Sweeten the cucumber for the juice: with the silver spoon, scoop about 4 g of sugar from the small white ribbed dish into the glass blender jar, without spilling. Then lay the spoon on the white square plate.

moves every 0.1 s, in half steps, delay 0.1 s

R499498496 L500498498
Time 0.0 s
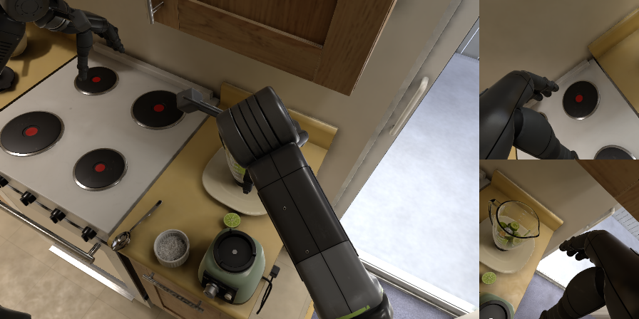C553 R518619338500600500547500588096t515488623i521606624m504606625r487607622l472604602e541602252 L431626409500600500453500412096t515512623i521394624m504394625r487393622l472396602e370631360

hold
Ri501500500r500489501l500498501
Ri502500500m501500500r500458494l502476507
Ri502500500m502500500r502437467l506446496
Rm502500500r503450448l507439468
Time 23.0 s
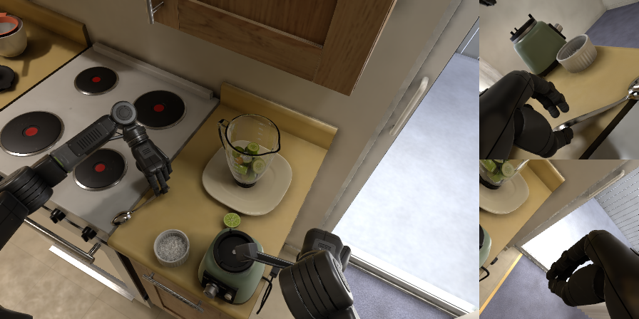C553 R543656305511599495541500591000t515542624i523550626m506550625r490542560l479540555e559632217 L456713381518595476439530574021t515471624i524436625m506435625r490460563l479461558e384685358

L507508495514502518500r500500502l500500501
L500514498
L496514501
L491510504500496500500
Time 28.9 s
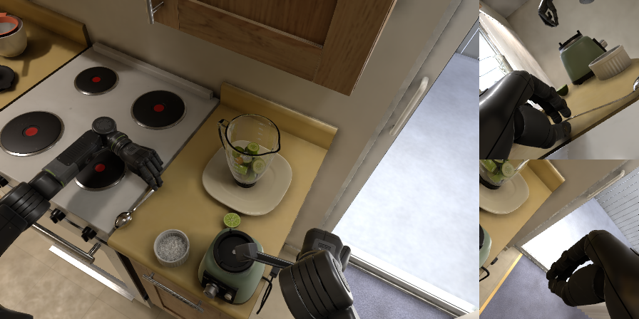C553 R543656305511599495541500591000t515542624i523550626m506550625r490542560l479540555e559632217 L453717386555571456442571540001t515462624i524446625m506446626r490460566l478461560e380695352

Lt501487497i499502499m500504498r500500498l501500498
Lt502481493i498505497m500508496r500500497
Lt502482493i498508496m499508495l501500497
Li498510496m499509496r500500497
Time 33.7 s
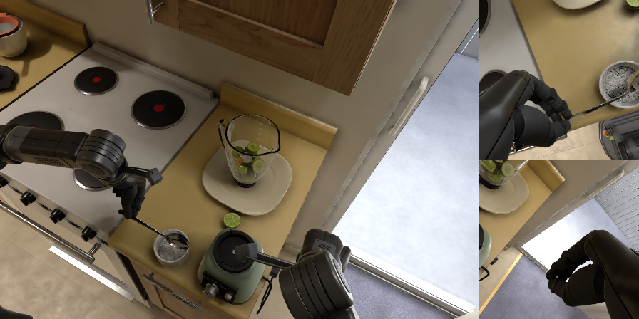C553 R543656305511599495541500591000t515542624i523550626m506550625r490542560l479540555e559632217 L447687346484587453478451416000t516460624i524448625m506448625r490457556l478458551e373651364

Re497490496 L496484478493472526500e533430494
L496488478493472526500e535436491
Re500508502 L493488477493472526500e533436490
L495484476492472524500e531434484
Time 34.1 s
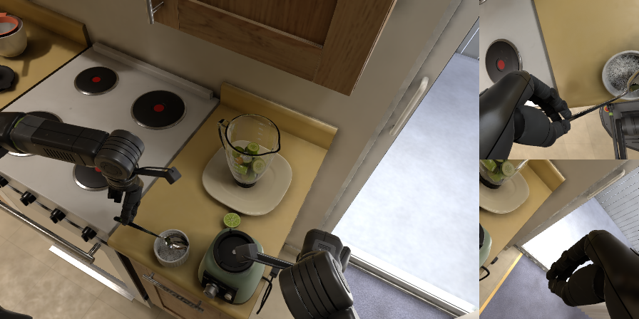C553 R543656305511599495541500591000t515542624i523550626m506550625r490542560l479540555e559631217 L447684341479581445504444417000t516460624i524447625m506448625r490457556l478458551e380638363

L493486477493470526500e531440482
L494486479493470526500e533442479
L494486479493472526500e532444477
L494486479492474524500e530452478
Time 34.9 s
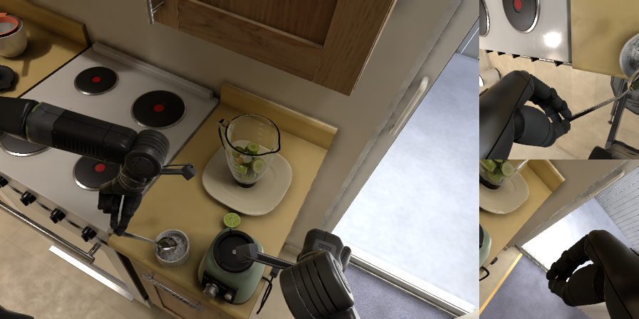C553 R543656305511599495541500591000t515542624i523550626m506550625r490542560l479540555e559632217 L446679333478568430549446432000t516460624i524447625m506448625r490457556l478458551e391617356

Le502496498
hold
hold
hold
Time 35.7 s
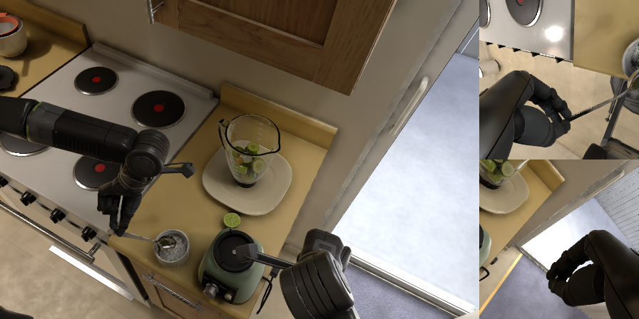C553 R543656305511599495541500591000t515542624i523550626m506550625r490542560l479540555e559632217 L446680333482568429554446435000t516460624i524448625m506448625r490457556l478458551e391616355

L500516502504482499500
L500524500504488499500
L500528498504494501500t500484493i497510495
L498530498507498503500
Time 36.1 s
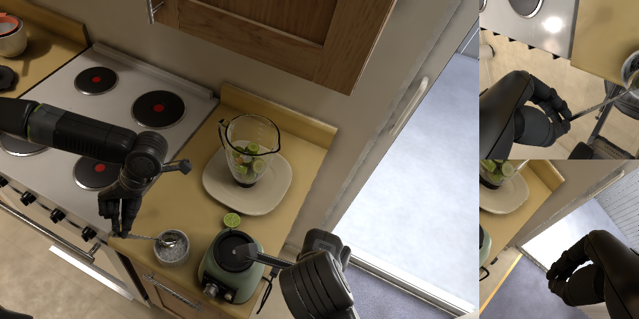C553 R543656305511599495541500591000t515542624i523550626m506550625r490542560l479540555e559632217 L447684333490570429561448440000t516460624i524448625m506448625r490457556l478458551e391618356

L498528498511504502500
L496524499512508500500
L496518499512512500500
L496514499513514502500
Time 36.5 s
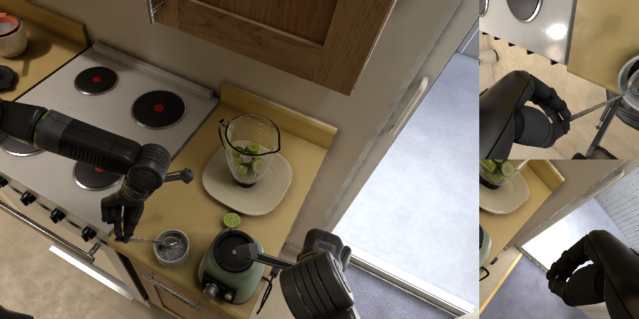C553 R543656305511599495541500591000t515542624i523550626m506550625r490542560l479540555e559632217 L447690333487574434560453435000t515460624i523448624m506448625r490457556l478458551e393619356

L498510500509514504500
L500508500503514507500
L500506502500512508500
L498506500498514509500
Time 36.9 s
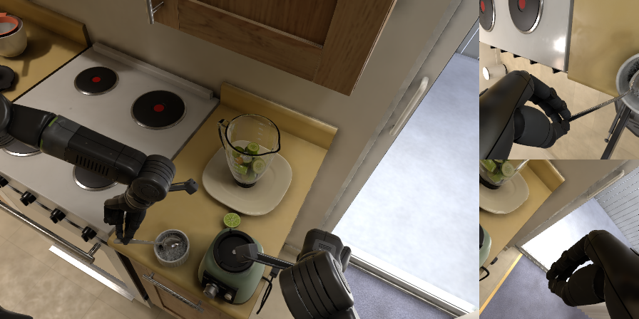C553 R543656305511599495541500591000t515542624i523550626m506550625r490542560l479540555e559632217 L447692334478576440555459427000t515460624i523448624m506448625r490457556l478458551e397618355

L496506501498514509500
L496506499497514507500
L498506498499512504500
L498504498499508504500
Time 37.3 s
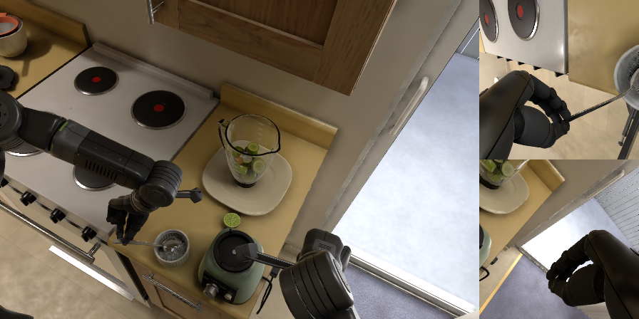C553 R543656305511599495541500591000t515542624i523550626m506550625r490542560l479540555e559632217 L446694334468574441550460423000t514460624i523448624m506448626r490457556l478458551e401620355

hold
L498500498500502500500
L498500498500502500500
Lt502484494i498508497
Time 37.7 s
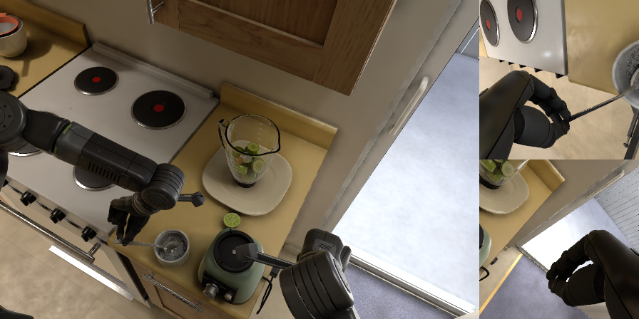C553 R543656305511599495541500591000t515542624i523550626m506550625r490542560l479540555e559632217 L446694334465573442548460422000t514460624i523448624m506447626r490457556l478458551e402620355

L496498501
hold
hold
hold
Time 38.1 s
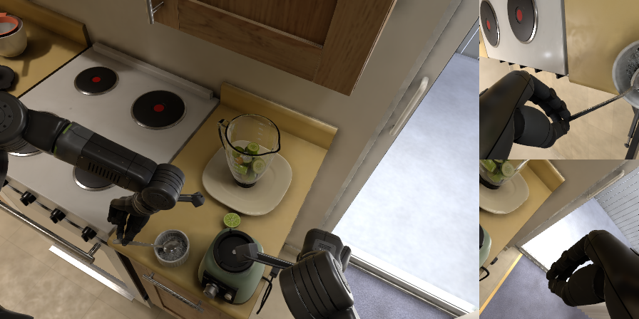C553 R543656305511599495541500591000t515542624i523550626m506550625r490542560l479540555e559632217 L446694334465573442548460422000t514460624i522448625m506447626r490457556l478458551e402621355

hold
hold
hold
hold
hold
hold
hold
hold
hold
hold
hold
hold
hold
hold
hold
hold
hold
Lm500508495
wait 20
Lt503484494i499507497m498509495
hold
hold
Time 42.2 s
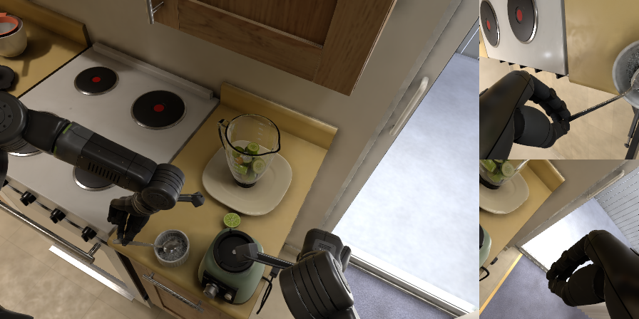C553 R543656305511599495541500591000t515542624i523550626m506550625r490542560l479540555e559632217 L446694334465573442548460422000t515460624i523448624m506447625r490457556l478458551e402620355

Li499507497m500508496
L498500498
L496504499497500494500
L495510497494502489500
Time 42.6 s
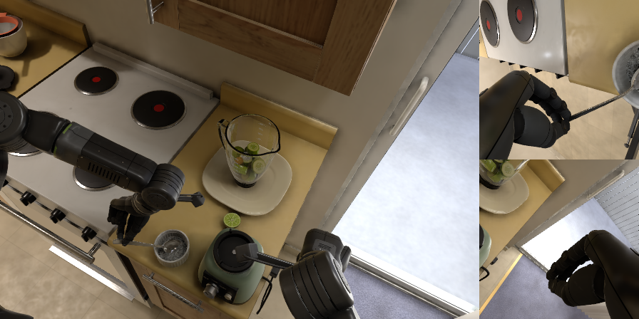C553 R543656305511599495541500591000t515542624i523550626m506550625r490542560l479540555e559632217 L446695334465573442548460422000t515460624i523448624m507447625r490457556l478458551e402621355

L493518497491502483500m498509495
L493522497488504480500e466512513
L495518495486502482500
L497512493485502487500m500507496
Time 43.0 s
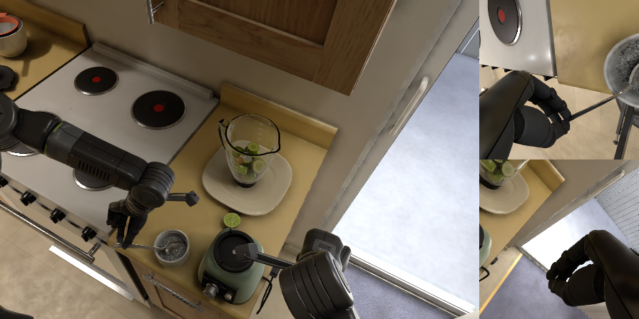C553 R543656305511599495541500591000t515542624i523550626m506550625r490542560l479540555e559632217 L445698333473573437541450424000t515460624i523448624m505448625r490457556l478458551e397623357

L498508490484500489500
L498506492480496492500
L497504494476490492500
L494504499470486494500
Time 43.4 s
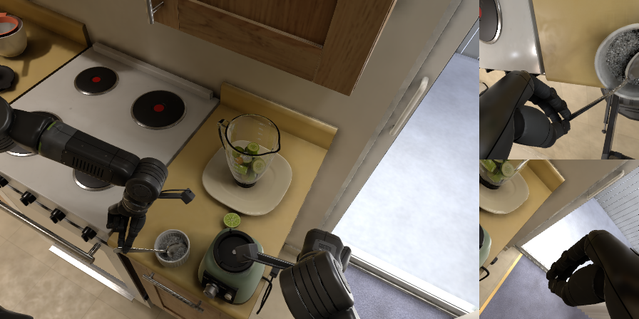C553 R543656305511599495541500591000t515542624i523550626m506550625r490542560l479540555e559632217 L446700331479566428538438432000t515460624i523448625m505448625r490457556l478458551e392626359

L492502500470484492500
L492504500472484491500
L489504496473482489500
L486506492475480485500
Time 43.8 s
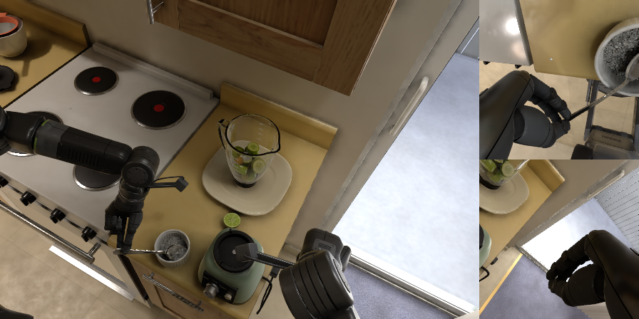C553 R543656305511599495541500591000t515542624i523550626m506550625r490542560l479540555e559632217 L445700330491551414540423450000t515460624i523447625m505448625r490457556l478458551e384633362

L486508490476480482500
L486508490476480482500
L486508490478480482500
L486508490478480480500t501485494m500506497
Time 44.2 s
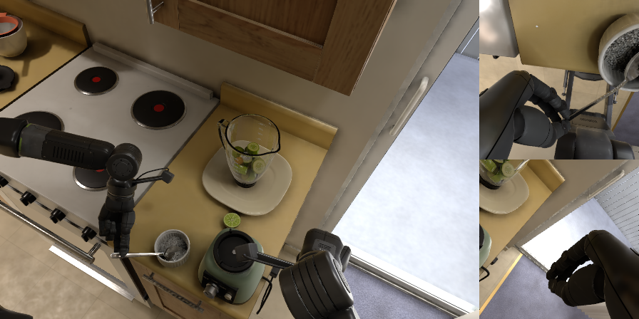C553 R543656305511599495541500591000t515542624i523550626m506550625r490542560l479540555e559632217 L444702328509536407536412470000t516460624i523447625m505448625r490457556l478458551e373640363

L486510490479482478500
L488512488481484473500
L488512488484486472500e442528487
L488512490486488472500
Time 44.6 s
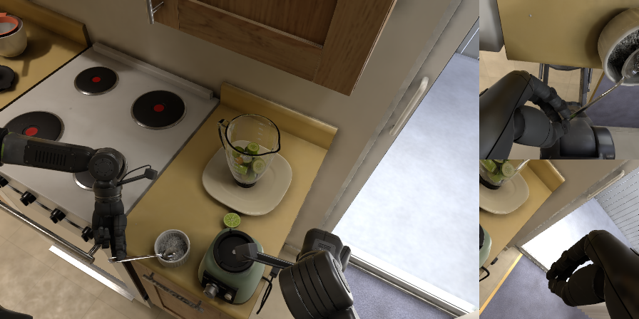C553 R543656305511599495541500591000t515542624i523550626m506550625r490542560l479540555e559632217 L442703326526520405523404486000t516460624i524447625m506449625r490457556l478458551e360648361

L491510494495492473500
L491510496501496473500
L491508498505498475500
L492508500505500475500t500485494i498510496m500504498
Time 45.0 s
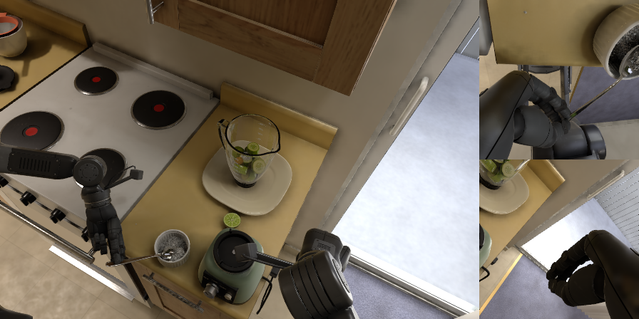C553 R543656305511599495541500591000t515542624i523550626m506550625r490542560l479540555e559632217 L441706325533511406505401490000t516460624i524446625m506449624r490457556l478458551e351653358

L494502501506500477500
L494498501504500481500
L496494501503500483500
L496494501501500484500
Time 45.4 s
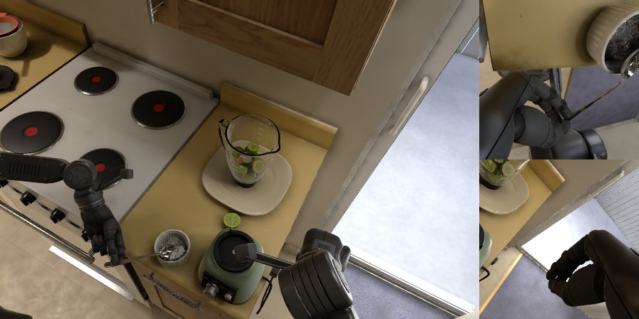C553 R543656305511599495541500591000t515542624i523550626m506550625r490542560l479540555e559632217 L440706325535510407490401486000t516460624i524447625m506449624r490457556l478458551e345655355

L496494503499500484500
L496494503499500484500
L498494502499500486500
L500494500500500490500
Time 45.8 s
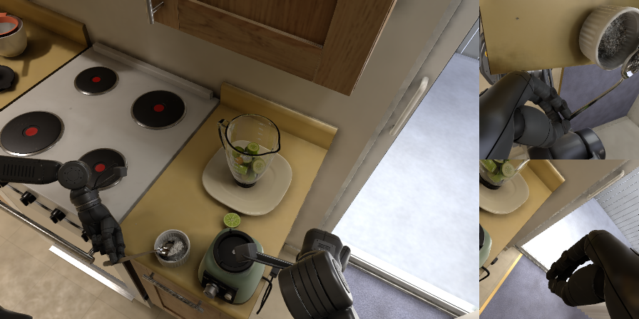C553 R543656305511599495541500591000t515542624i523550626m506550625r490542560l479540555e559632217 L439705326536506407479403486000t516460624i524447625m506449624r490457556l478458551e341657353

hold
hold
hold
hold
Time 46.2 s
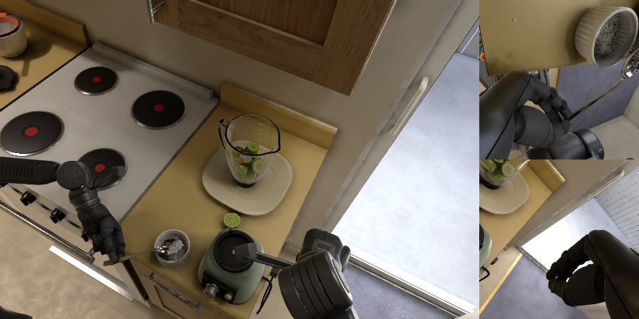C553 R543656305511599495541500591000t515542624i523550626m506550625r490542560l479540555e559632217 L439704326536505407476404486000t516460624i524447625m506449624r490457556l478458551e340658353

hold
Lt499485494m500504499
hold
hold
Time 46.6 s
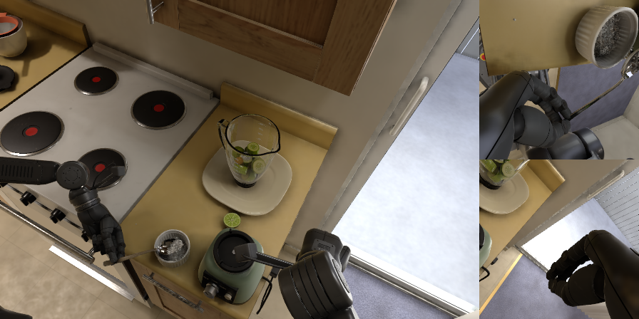C553 R543656305511599495541500591000t515542624i523550626m506550625r490542560l479540555e559632217 L439704326536505407476404486000t516460624i524447625m506449625r490457556l478458551e340658353

hold
hold
hold
hold
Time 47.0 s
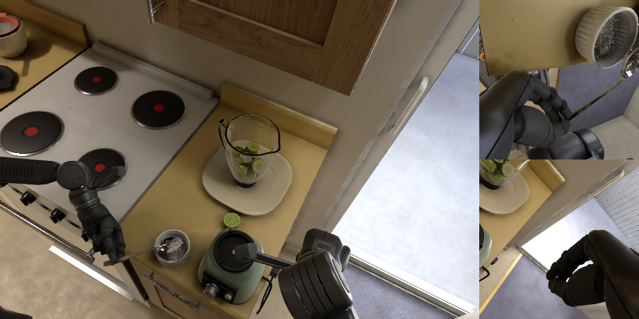C553 R543656305511599495541500591000t515542624i523550626m506550625r490542560l479540555e559632217 L439704326536505407476404486000t516460624i524447625m506449625r490457556l478458551e340658353

hold
hold
hold
L498500498499500496500
